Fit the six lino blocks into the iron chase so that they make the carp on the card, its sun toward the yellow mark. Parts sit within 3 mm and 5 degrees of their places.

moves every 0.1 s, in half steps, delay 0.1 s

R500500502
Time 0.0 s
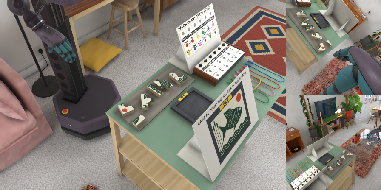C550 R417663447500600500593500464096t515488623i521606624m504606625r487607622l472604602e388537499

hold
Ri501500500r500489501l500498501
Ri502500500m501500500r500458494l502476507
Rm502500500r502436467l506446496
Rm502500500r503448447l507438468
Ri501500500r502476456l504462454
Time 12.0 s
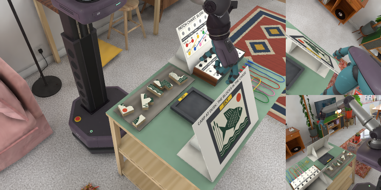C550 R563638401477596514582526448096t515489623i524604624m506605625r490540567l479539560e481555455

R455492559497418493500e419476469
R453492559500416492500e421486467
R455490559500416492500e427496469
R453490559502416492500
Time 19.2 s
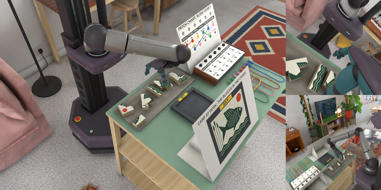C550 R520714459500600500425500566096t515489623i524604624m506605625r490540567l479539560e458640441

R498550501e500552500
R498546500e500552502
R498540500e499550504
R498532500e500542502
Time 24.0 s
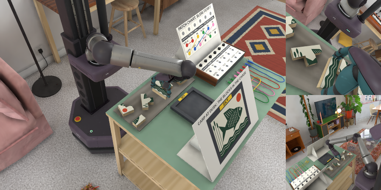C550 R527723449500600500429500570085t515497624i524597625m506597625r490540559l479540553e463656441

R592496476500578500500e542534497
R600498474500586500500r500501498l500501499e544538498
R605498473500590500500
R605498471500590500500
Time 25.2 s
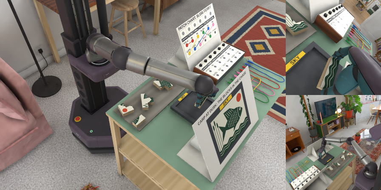C550 R577723435499600501561500579085t515498624i524597625m507597625r489543556l478542551e481666444

R517524496
R504516499
hold
hold
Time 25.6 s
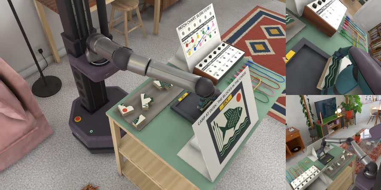C550 R580727434500600500569500572085t515498624i524597625m507597625r489543556l478542551e482667444

Rt502515501m499493500
hold
hold
R498502501
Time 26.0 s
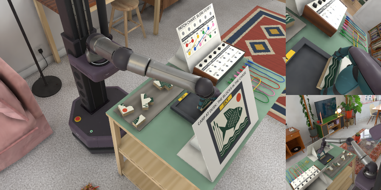C550 R580727434500600500569500573085t516497624i524597625m506597625r489543556l478542551e482667444

R496506499
R496510499
R496510499
R500510502
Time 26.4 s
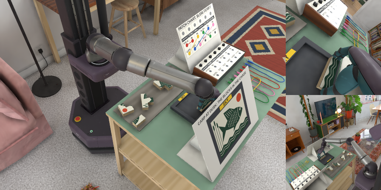C550 R580729434500600500569500573085t516497624i524597625m506597625r489543556l478542551e482667443

R502510500
R506510501t499515501m500493501
R508508502
R508508502
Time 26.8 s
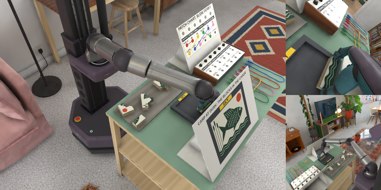C550 R581731434500600500569500573085t516497624i524597625m506597625r489543556l478542551e483668443

R506506501
R502506500
hold
hold
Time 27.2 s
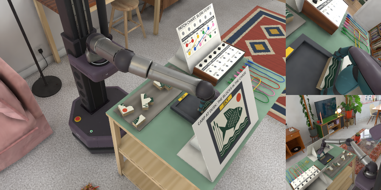C550 R582732434500600500569500573085t516497624i524596625m506597626r489543556l478542551e484669444

R498498500
hold
hold
hold
R500500502
R498498501
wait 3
Rt500510501i500495501m500496500
Rt500502500i500499500m500499500
Rt500498500i500502500m500502500
Rt500496500i500504500m500504500
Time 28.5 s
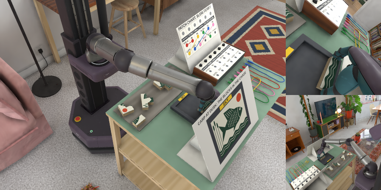C550 R582731434500600500569500573086t515496624i524597625m506597626r489543556l478542551e484669444

Rt500494500i500506500m500506500r500499501l500500501
Rt500496500i500504500m500504500r500498504l501498504
Rt500499500i499501500m500501499l501497504
Rr500498506l501499503
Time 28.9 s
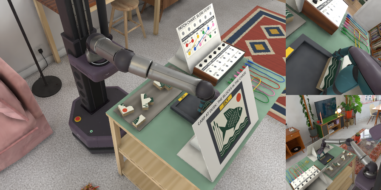C550 R582731434500600500569500573096t515490624i524603625m506602626r490541559l478540554e484669444

R498496500r500500504l501498503
R500484500r500500504l501498503
R500472502t500510500i500491500m500491500r500500504l500499504
R496456509t500514500i500487500m500487500
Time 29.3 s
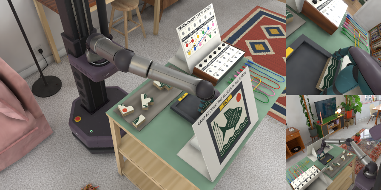C550 R582730434500600500569500573092t515493624i523600626m506600625r490541564l479538558e484668444

R484452523500502500500t500513500m500487500l500501502
R461464555500504498500t499513500i500489500m500488500
R437484588500506500500t499514500i500488500m500488500
R416498616500506500500t500512500i500488500m500488500
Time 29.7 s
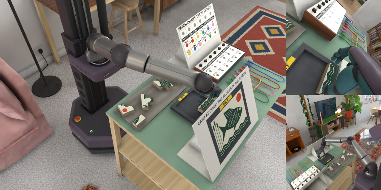C550 R577724442500600500570500571057t515511624i523584626m506583625r490541566l478539559e476659444

R404504632500508500500t500502500i501500500m500499500
R401508637500508500500t501505500i500499500m500498500r500500499l501500499
R398508641500508500500t500502500i500496500m500498500r501500500l501500500
R401508637502508500500i500495500
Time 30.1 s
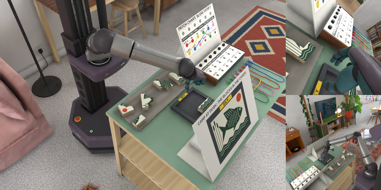C550 R564724461500600499573500568047t515517624i524580626m506579625r490541565l479539559e464647448

R410506623502508500500i500499500m500499500r500500501
R431506593t500503500i500499500m500499500
R455504559t500500501
Rt500503500i500497500
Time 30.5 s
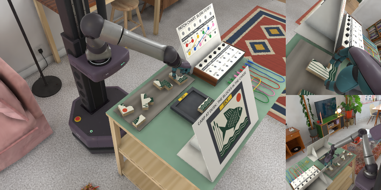C550 R549726481500600500576500565041t515520624i524576626m506576625r490541566l479539559e452634457

R491500512t500499500i500499500
hold
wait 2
R498504500
R498510500
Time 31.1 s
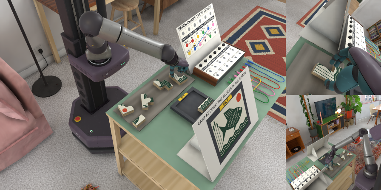C550 R548726483500600500576500565041t515519624i524575626m506575625r490541566l479539559e451634457

R498524500
R498532500t500505500i500495500m500496500
R498532500
R498524500t500505500i500495500m500496500
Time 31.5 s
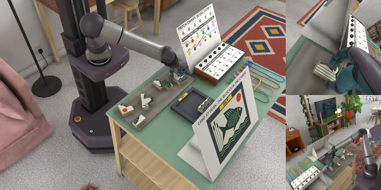C550 R548729483500600500576500565040t515520624i524574626m506575625r490541566l479539559e453635456

Rt500505500i500494500m500496500
Rt500504500i500495500m500496501
Rt500504500i500494500m500496501
Rt500499500i500499500m500495500
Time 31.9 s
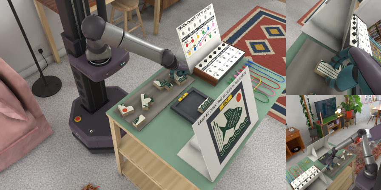C550 R548732483500600500576500565028t515525625i524567626m506568626r490541566l479539559e454636455

Rm500494500
R498500500t500506499i500496499m500498499r500500499
Rt501513497i499494498m500498498r500500498l500501498
Rt501517496i499492498m500496498r500500497l500500497
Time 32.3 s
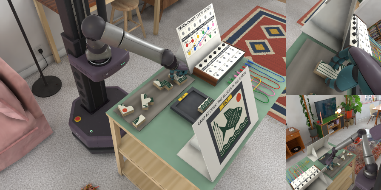C550 R548732483500600500576500565027t515524625i524566626m506566626r490541566l479539559e454636455

R500500500m500495498r500500497
R500500500m500494498r500500497l501500497
Ri499492498r500500497
R498500500r500500497l501501498
Rr500500497l500500498
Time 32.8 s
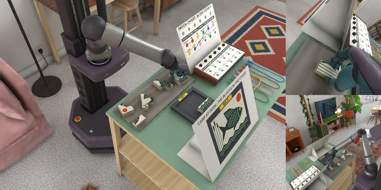C550 R549733483500600500576500565025t515526624i524566626m506566625r490540561l479539555e454637454

hold
Rr500501497l500500498
R498492500
R498480500
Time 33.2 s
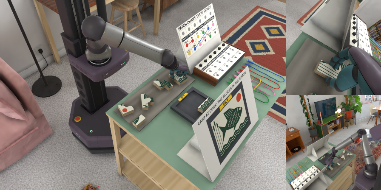C550 R549733483500600500576500565025t515526624i524566626m506566625r490541558l479540553e454637454

R498460500t502514497r500501498l500501499
R499440498
R503440476
R509456443498498500500r499501499l500501499
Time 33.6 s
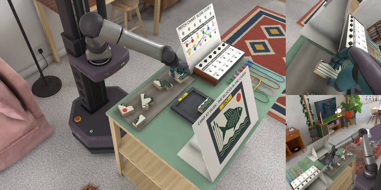C550 R549724482500600500576500565025t515526625i524566626m506566625r490542556l478541551e451634457

R516478403e498532465
R522492368498496500500e506550446
R525498346499494498500
R526498336499494498500
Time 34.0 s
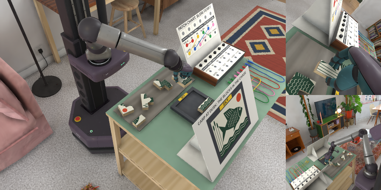C550 R552722462501600499574500567025t515526625i524566626m506566625r490543556l478542551e451640450

R526500336499494498500
R526498336498494500500
R524502352496494499500
R519506381
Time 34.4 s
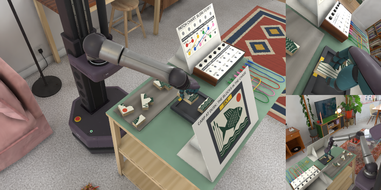C550 R557722434502600499572500570025t515526625i524566626m506566625r490543556l478542551e457652441

R512510421498496500500
R505510460
R501508486
R499504498498500500500
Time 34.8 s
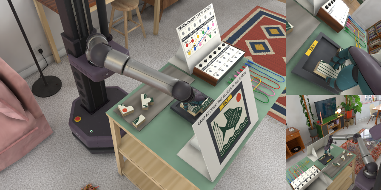C550 R558724424502600498570500571025t515526625i524566626m506566625r490543556l478542551e461658439

hold
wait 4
R500496502
hold
hold
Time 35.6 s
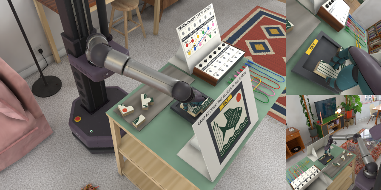C550 R558724424502600498571500571025t515526625i524566626m506566625r490543556l478542551e461658439

R500498502
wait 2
R498502501
R500506502504500501500t503514496
R500510500506500501500
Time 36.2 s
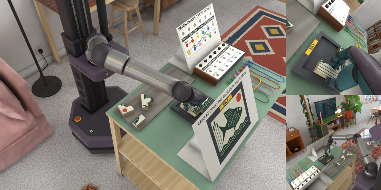C550 R559724424502600498571500571025t515526625i524566626m506566625r490543556l478542551e461658439

R500510500
R500510500
R499510504
R501510504
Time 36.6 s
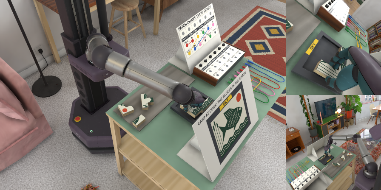C550 R559726424501600500571499571025t516526624i524566626m506566625r490543556l478542551e462660438

R503510507
R503510505
R501512504
R500512500
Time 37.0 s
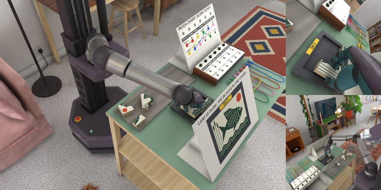C550 R559728425501600500571499571025t516526624i524566626m506566625r490543556l478542551e463661438

R500512498
R501510496
R501510494
R501508494t501514497i499491498m499495499
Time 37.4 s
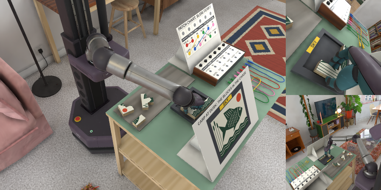C550 R560731424501600500571499571025t516526624i524566626m507566625r490543556l478542551e463662437

R499506496
R500506498
hold
hold
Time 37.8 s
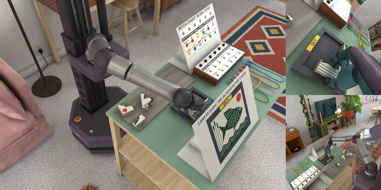C550 R560732424501600500570499571025t516526625i525566626m506567626r490543556l478542551e464663437

Rt501508499i499495499m500497499
Rt500501500i500499500m500499500
Rt500498500i500502500m500502500
Rt500496500i500504500m500504500
R498500500t500495499i500508499m500506499r500499502l500499501
Rt499495499i499506499r500499504l500499503
Rt499496500i499503500m500502500r500498507l501498506
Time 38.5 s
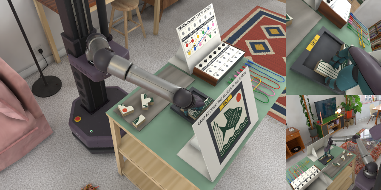C550 R560732423501600500571499571035t516522624i525572626m506572626r490542557l478541551e464663437

Rt499500500i499499500
R498492501m500499500l501500502
R498482501t500502500r500500502l500500502
R498468501t500490500i500511500m500511500r500500502
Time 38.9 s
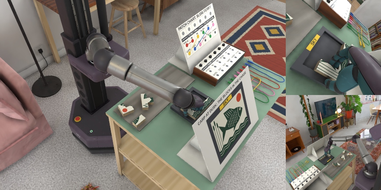C550 R560731423501600500571499571037t515521624i524572625m506572626r490540563l479540556e463663437

R496454501t500483500i500518500m500518500l501499503
R478452497t500484500r500500502l500500502
R449466490l501500502
R414484482l500500501
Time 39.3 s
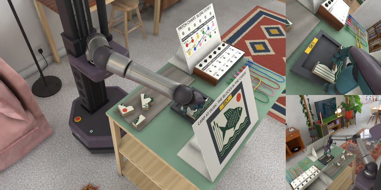C550 R559726423501600500571499571066t515507624i524588626m506588626r490540565l479539559e463660438

R381498474
R361502470500500502500
R351504470e386478504
R349504469
